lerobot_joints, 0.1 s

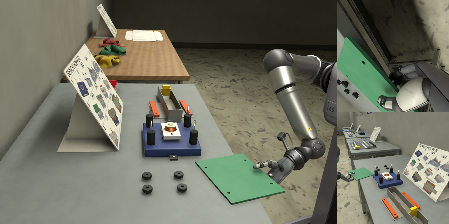R joints 109 -9 46 105 -142 -80 -39, 515 83 2, 98 -5 21, 21 1 -98, 23, tips 13 21 104, 20 57 105, 5 56 105, -8 34 55. Torso joints 634. Base. Camera 1088 725 522, -38 -84 -38, -92 40 4
{"j1.pos": 109.2, "j2.pos": -9.0, "j3.pos": 46.0, "j4.pos": 105.4, "j5.pos": -142.3, "j6.pos": -79.7, "j7.pos": -39.5, "grip.pos": 28, "thumb_x.pos": 13.0, "thumb_y.pos": 20.9, "thumb_z.pos": 104.1, "index_x.pos": 20.1, "index_y.pos": 56.6, "index_z.pos": 105.4, "middle_x.pos": 4.9, "middle_y.pos": 56.3, "middle_z.pos": 105.1, "ring_x.pos": -8.3, "ring_y.pos": 33.6, "ring_z.pos": 55.3, "t1.pos": 634.0, "forward.pos": 0.0, "left.pos": 0.0, "turn_left.pos": 0.0}

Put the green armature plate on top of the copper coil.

{"j1.pos": 109.2, "j2.pos": -9.0, "j3.pos": 46.1, "j4.pos": 105.4, "j5.pos": -142.3, "j6.pos": -79.7, "j7.pos": -39.5, "grip.pos": 19, "thumb_x.pos": 13.0, "thumb_y.pos": 24.3, "thumb_z.pos": 104.2, "index_x.pos": 20.1, "index_y.pos": 51.7, "index_z.pos": 105.4, "middle_x.pos": 4.9, "middle_y.pos": 51.4, "middle_z.pos": 105.1, "ring_x.pos": -8.3, "ring_y.pos": 33.7, "ring_z.pos": 55.3, "t1.pos": 633.9, "forward.pos": -0.1, "left.pos": 0.0, "turn_left.pos": 0.0}
